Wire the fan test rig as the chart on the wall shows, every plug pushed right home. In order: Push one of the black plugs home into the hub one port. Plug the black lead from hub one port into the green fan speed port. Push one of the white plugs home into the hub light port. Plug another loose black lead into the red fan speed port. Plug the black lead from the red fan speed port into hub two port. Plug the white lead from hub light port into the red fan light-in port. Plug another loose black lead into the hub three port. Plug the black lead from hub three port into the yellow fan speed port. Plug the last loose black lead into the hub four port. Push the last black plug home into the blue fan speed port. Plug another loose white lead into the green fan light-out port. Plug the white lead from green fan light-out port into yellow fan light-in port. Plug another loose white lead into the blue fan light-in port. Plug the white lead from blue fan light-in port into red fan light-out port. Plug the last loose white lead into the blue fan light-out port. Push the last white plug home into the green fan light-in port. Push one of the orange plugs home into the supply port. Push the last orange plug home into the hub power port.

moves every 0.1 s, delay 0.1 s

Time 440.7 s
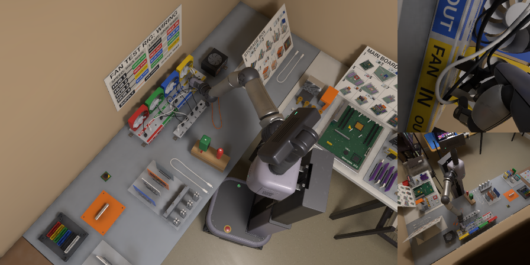C569 R513902489511555583403490520000t511535590i515552592m505538553r491536547e568814441

R501508498500500499500
R501507499
hold
hold
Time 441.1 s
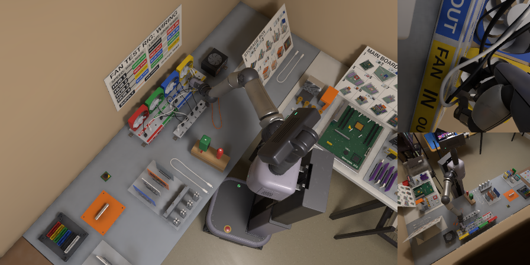C569 R513902489511555583403490520000t511535589i515552592m505538553r491536547e568814440

hold
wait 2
R501502499t509524476i509468472m500500501r500500501
R501500499t506513489i505477486m500499504r500499504
Rt504497499i501495497m500499507r500498506
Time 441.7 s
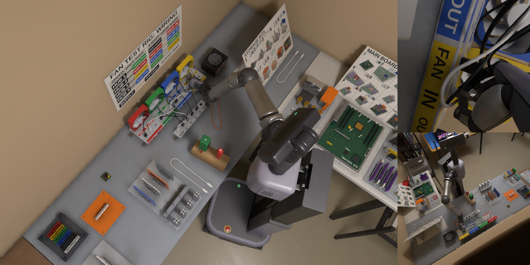C569 R513903489511556582403490520000t511535590i515552592m505538553r491536547e568814440

R501500499499500499500t503490501i500502499m500500506r500499505
R501497500494500498500t502491501i500504500m500500505r500500505
R500493501487500498500t501491501i500504500m500499503r500499504
R499490502482499498500t500497501m500500503
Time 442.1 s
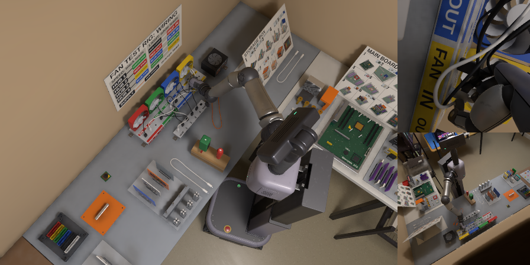C569 R513902489511557581402491520006t515527590i515554592m505537560r491535553e569813441

R498490501479499499500
R498490501478499499500t500502500i500499500
R497491500480499499500e509487502
R498493500485499499500e505491501
